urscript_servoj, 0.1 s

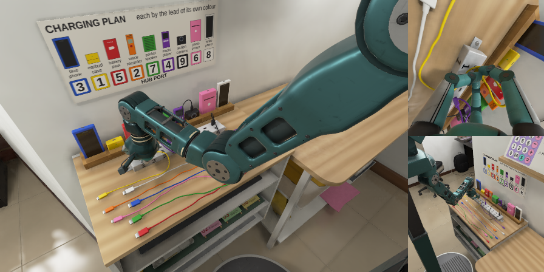R joints -24 24 79 3 -107 23, 550 181 54, 57 4 -82, 82 1 58, 6, tips 0 5 145, 13 7 152, -13 8 152. Torso joints 742. Base. Camera 10 283 592, 61 -42 -67, -55 -83 1
servoj([-0.4136, 0.4145, 1.3839, 0.0549, -1.8695, 0.3964])
rq_move(244)
set_thumb([0.000, 0.005, 0.145])
set_index([0.013, 0.007, 0.152])
set_middle([-0.013, 0.008, 0.152])
set_torso([0.742])
set_base([0.000, 0.000, 0.0000])

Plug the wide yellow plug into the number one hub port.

servoj([-0.4109, 0.4184, 1.3702, 0.0553, -1.8643, 0.3936])
rq_move(218)
set_thumb([0.000, 0.016, 0.137])
set_index([-0.020, -0.012, 0.126])
set_middle([0.020, -0.011, 0.126])
set_base([0.000, 0.000, -0.0001])
